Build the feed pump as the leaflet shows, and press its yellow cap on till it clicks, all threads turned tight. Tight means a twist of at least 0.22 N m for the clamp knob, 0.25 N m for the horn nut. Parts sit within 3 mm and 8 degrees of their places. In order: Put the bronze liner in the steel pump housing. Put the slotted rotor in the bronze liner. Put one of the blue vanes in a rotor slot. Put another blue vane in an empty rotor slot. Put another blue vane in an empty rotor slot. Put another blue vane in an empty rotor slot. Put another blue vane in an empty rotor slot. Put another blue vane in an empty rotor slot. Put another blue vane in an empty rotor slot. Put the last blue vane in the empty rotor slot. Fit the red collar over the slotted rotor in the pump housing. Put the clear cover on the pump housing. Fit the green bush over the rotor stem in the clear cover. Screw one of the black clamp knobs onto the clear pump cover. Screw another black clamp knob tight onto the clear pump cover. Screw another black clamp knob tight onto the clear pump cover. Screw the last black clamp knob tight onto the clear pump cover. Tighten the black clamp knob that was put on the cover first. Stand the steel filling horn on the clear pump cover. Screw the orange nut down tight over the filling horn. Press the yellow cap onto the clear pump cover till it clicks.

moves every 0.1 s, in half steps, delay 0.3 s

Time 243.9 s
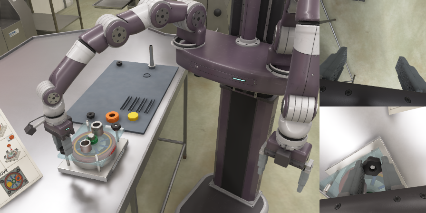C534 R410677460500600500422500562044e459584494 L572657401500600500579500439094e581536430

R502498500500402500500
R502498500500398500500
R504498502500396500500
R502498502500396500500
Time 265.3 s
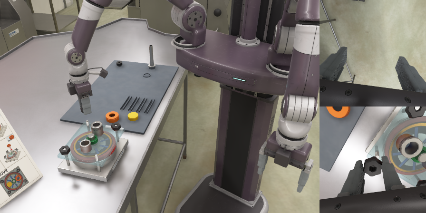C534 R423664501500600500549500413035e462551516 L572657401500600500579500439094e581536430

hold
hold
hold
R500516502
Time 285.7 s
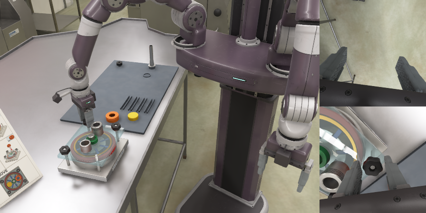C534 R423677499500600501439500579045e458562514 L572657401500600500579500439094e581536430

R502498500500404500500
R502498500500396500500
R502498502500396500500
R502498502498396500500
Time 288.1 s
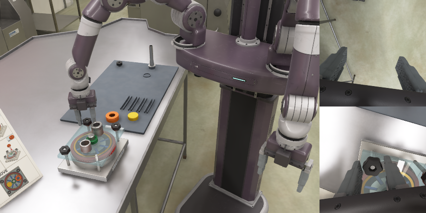C534 R423678499501600500598499522043e458562514 L572657401500600500579500439094e581536430

R502498500500396502500
R502498500500398500500
R502498502500424500500
R502498502500466500500
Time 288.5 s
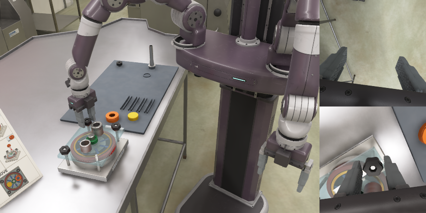C534 R423678499500600500554500584043e458562514 L572657401500600500579500439094e581536430

hold
hold
R502498500500500500460
R502498500500500500460
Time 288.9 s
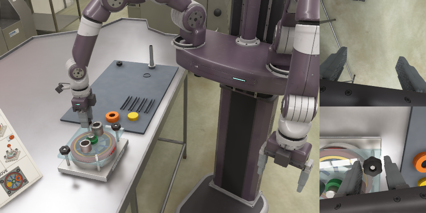C534 R423678499501600500512500599043e458562514 L572657401500600500579500439094e581536430

R500498500500500500465
hold
R500498500500510500500
R500498500500550500500
R500498500500588500500
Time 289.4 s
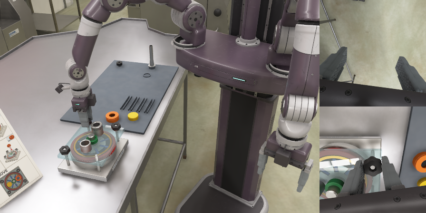C534 R423678499501600500512499599035e458562514 L572657402500600500579500439094e581536430

R500498500500604500500
R500498500500608500500
R500498500500608500500
R500498500500608500500
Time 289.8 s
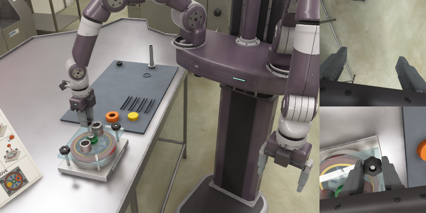C534 R423678499501600500544499590035e458562514 L572657402500600500579500439094e581536430

R500498500500608500500
R500498500500606500500
R500498500500606500500
R500498500500608500500
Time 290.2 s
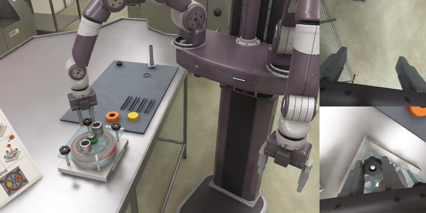C534 R423678499501600500595499530035e458562514 L572657402500600500579500439094e581536430

R500498500500608500500
R500498500500608500500
R500498500500608500500
R500498500500608500500
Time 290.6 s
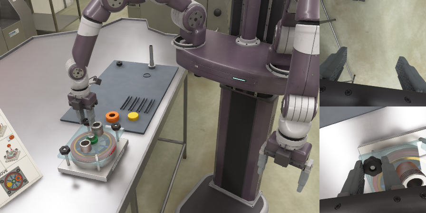C534 R423678499501600500588499452035e458562514 L572657402500600500579500439094e581536430

R500498500500606500500
R500498500500608500500
R500498500500608500500
R500498500500606500500
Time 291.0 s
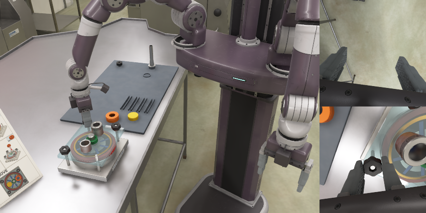C534 R423678499501600500527500404035e458562514 L572657402500600500579500439094e581536430

R500498500500608500500
R500498500500608500500
R500498500500608500500
R500498500500598500500
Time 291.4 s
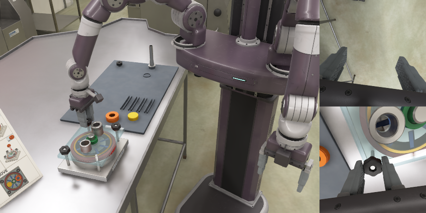C534 R423678499500600500449500414035e458562514 L572657402500600500579500439094e581536430

R500498500500558500500
R500498500500520500500
hold
hold
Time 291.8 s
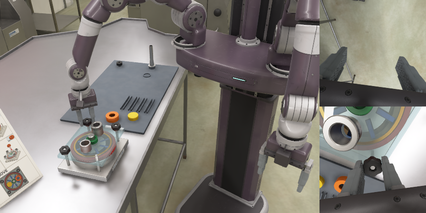C534 R423678499500600500403500474035e458562514 L572657402500600500579500439094e581536430

R500498500500500500510
R500498500500500500508
hold
hold
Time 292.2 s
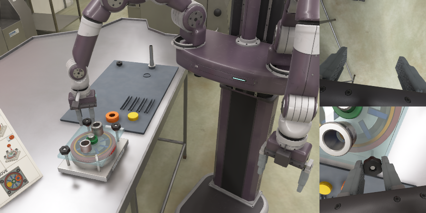C534 R423678499500600500402500483035e458562514 L572657402500600500579500439094e581536430

R504498502500492500500
R504498502500454500500
R502498502500414500500
R502498500500400500500
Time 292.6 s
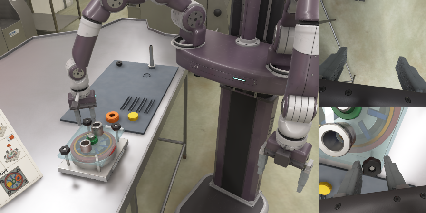C534 R423678499500600500402500482043e458562514 L572657401500600500579500439094e581536430

R502498500500408500500
R502498500500444500500
R502498502500480500500
hold
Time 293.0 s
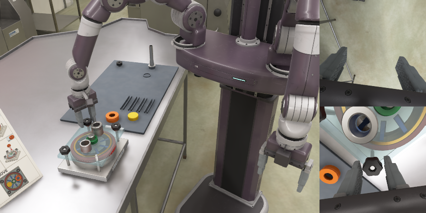C534 R423678499500600500430500429043e458562514 L572657401500600500579500439094e581536430

hold
R500498500500502500460
R500498500500502500460
R500498500500500500465
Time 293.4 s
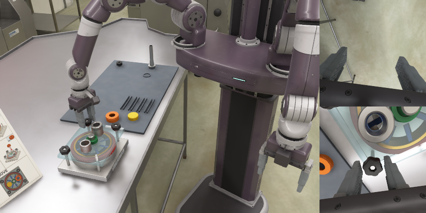C534 R423678499500600500443500418043e458562514 L572657402500600500579500439094e581536430

hold
R500498500500504500500
R500498500500520500500
R500498500500534500500
R500498500500542500500
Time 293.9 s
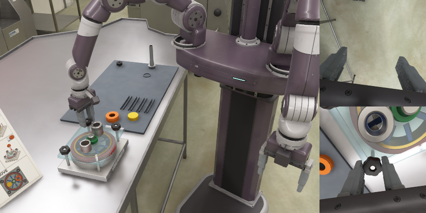C534 R423678499500600500443500418035e458562514 L572657402500600500579500439094e581536430

R500498500500544500500
R500498500500544500500
R500498500500542500500
R500498500500532502500
